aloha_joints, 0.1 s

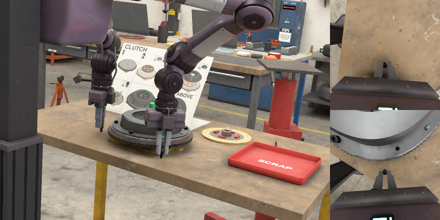R joints 78 57 -125 122 -53 -28 -77, 283 -224 837, -1 0 -100, 70 -72 0, 12. L joints 77 24 -116 103 -62 -19 93, 360 78 835, 0 0 -100, 96 28 0, 11. Torso joints 823. Base. Camera -870 -909 1296, 83 50 -24, 53 -84 9
[1.343, 0.426, -2.023, 1.791, -1.077, -0.326, 1.618, 0.10, 1.364, 0.990, -2.186, 2.130, -0.918, -0.488, -1.335, 0.11, 0.823, 0.000, 0.000, 0.000]

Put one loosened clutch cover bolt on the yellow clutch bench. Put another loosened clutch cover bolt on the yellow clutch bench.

[1.328, 0.423, -2.033, 1.773, -1.056, -0.335, 1.601, 0.00, 1.301, 0.995, -2.144, 2.104, -0.906, -0.514, -1.370, 0.00, 0.824, 0.000, 0.000, 0.000]
